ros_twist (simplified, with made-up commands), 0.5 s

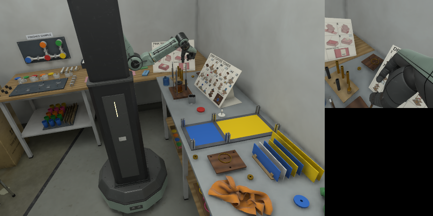R 237 -546 281, 34 15 -93, 46 -89 3, 16, tips 19 31 149, 20 81 150, 8 52 89, -13 48 79. Base. Camera -1309 -132 885, 83 -11 -54, -17 -98 -7

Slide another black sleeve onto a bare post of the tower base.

twist: {linear: {x: 0.206, y: 0.035, z: -0.047}, angular: {x: 0.01, y: 0.00, z: -0.56}}
gripper: {position: 0.017}
thumb: {thumb_x: 0.000, thumb_y: 0.000, thumb_z: 0.000}
index: {index_x: 0.000, index_y: 0.000, index_z: 0.000}
middle: {middle_x: 0.000, middle_y: 0.000, middle_z: 0.000}
ring: {ring_x: 0.000, ring_y: 0.000, ring_z: 0.000}
cmd_vel: {linear: {x: 0.000, y: 0.000}, angular: {z: 0.000}}
